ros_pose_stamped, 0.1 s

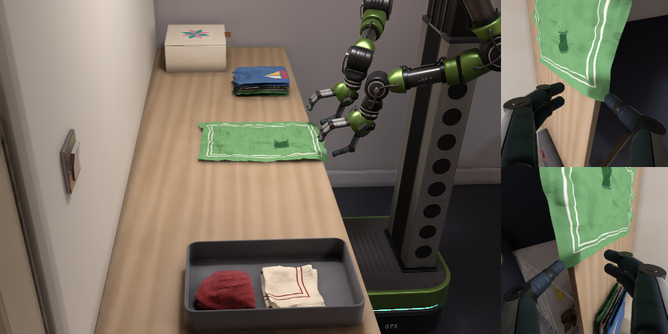R 287 -33 47, 77 0 -64, 64 0 77, 58, tips 0 -38 146, 12 37 146, -12 37 147. L 289 193 48, 77 0 -64, -64 0 -77, 58, tips 0 38 145, 12 -37 147, -12 -37 147. Base. Camera 669 1771 914, -7 -86 -51, -100 8 1
right_pose: {position: {x: 0.2872, y: -0.0334, z: 0.0474}, orientation: {x: 0.642, y: 0.638, z: 0.301, w: 0.301}}
right_gripper: {position: 0.0580}
right_thumb: {thumb_x: 0.0000, thumb_y: -0.0384, thumb_z: 0.1458}
right_index: {index_x: 0.0115, index_y: 0.0366, index_z: 0.1463}
right_middle: {middle_x: -0.0115, middle_y: 0.0368, middle_z: 0.1467}
left_pose: {position: {x: 0.2892, y: 0.1927, z: 0.0481}, orientation: {x: -0.639, y: 0.640, z: -0.303, w: 0.300}}
left_gripper: {position: 0.0582}
left_thumb: {thumb_x: 0.0000, thumb_y: 0.0382, thumb_z: 0.1455}
left_index: {index_x: 0.0115, index_y: -0.0371, index_z: 0.1469}
left_middle: {middle_x: -0.0115, middle_y: -0.0371, middle_z: 0.1467}
base: {forward: 0.0000, left: 0.0000, turn_left: 0.000}

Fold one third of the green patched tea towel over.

right_pose: {position: {x: 0.2856, y: -0.0333, z: 0.0437}, orientation: {x: 0.642, y: 0.638, z: 0.301, w: 0.301}}
right_thumb: {thumb_x: 0.0000, thumb_y: -0.0388, thumb_z: 0.1458}
right_index: {index_x: 0.0115, index_y: 0.0367, index_z: 0.1463}
right_middle: {middle_x: -0.0115, middle_y: 0.0370, middle_z: 0.1467}
left_pose: {position: {x: 0.2878, y: 0.1933, z: 0.0438}, orientation: {x: -0.639, y: 0.640, z: -0.303, w: 0.300}}
left_gripper: {position: 0.0588}
left_thumb: {thumb_x: 0.0000, thumb_y: 0.0388, thumb_z: 0.1456}
left_index: {index_x: 0.0115, index_y: -0.0373, index_z: 0.1469}
left_middle: {middle_x: -0.0115, middle_y: -0.0373, middle_z: 0.1467}
base: {forward: 0.0000, left: -0.0001, turn_left: 0.000}
